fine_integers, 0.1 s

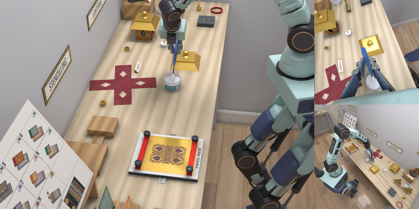R 418 -285 124, -16 -45 -88, -94 34 -1, 14. Base. Camera 739 1319 1157, -11 -77 -63, -99 17 -3
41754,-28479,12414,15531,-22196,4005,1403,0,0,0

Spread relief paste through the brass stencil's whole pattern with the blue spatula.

41380,-29412,13514,15942,-22809,3487,621,0,-16,0
